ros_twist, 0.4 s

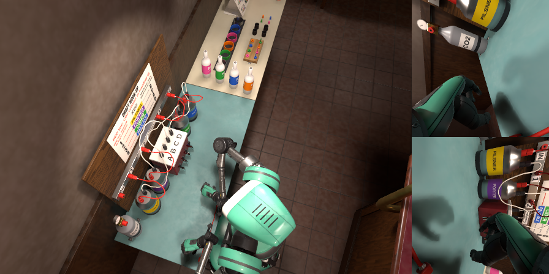R 317 -189 111, 15 -70 -70, 97 23 -2, 29, tips 15 16 125, 15 77 125, 6 43 74, -10 40 66, -21 39 60. L 313 217 91, 6 52 -85, -99 -8 -11, 29, tips 15 -16 124, 15 -77 125, 6 -44 74, -10 -40 66, -21 -39 60. Base. Camera 109 279 1857, 17 -41 -89, -95 -32 -4

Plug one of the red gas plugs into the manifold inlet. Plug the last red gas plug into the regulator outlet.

right_twist: {linear: {x: -0.143, y: -0.058, z: -0.117}, angular: {x: 0.03, y: -0.03, z: -0.39}}
right_gripper: {position: 0.029}
right_thumb: {thumb_x: 0.000, thumb_y: 0.000, thumb_z: 0.000}
right_index: {index_x: 0.000, index_y: 0.000, index_z: 0.000}
right_middle: {middle_x: 0.000, middle_y: 0.000, middle_z: 0.000}
right_ring: {ring_x: 0.000, ring_y: 0.000, ring_z: 0.000}
right_little: {little_x: 0.000, little_y: 0.000, little_z: 0.000}
left_twist: {linear: {x: -0.132, y: 0.023, z: -0.080}, angular: {x: 0.39, y: 0.20, z: -0.20}}
left_gripper: {position: 0.029}
left_thumb: {thumb_x: 0.000, thumb_y: 0.000, thumb_z: 0.000}
left_index: {index_x: 0.000, index_y: 0.000, index_z: 0.000}
left_middle: {middle_x: 0.000, middle_y: 0.000, middle_z: 0.000}
left_ring: {ring_x: 0.000, ring_y: 0.000, ring_z: 0.000}
left_little: {little_x: 0.000, little_y: 0.000, little_z: 0.000}
cmd_vel: {linear: {x: 0.000, y: 0.000}, angular: {z: 0.000}}
